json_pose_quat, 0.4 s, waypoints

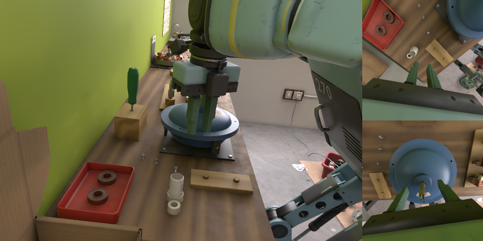R 440 -35 139, 0 0 -100, 16 -99 0, 75. L 455 216 163, 1 -1 -100, -87 -50 0, 22. Base. Camera 484 689 387, 1 -91 -42, -99 -6 9
{"right": {"position": [0.440, -0.035, 0.139], "rotation": [0.002, -0.997, -0.082, 0.001], "gripper": 0.075}, "left": {"position": [0.455, 0.216, 0.163], "rotation": [0.002, 0.866, -0.500, 0.004], "gripper": 0.022}, "base": [0.000, 0.000, 0.000]}

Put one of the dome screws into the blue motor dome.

{"right": {"position": [0.437, -0.059, 0.195], "rotation": [0.002, -0.997, -0.081, 0.001]}, "left": {"position": [0.526, 0.148, 0.135], "rotation": [0.002, 0.866, -0.500, 0.007]}}
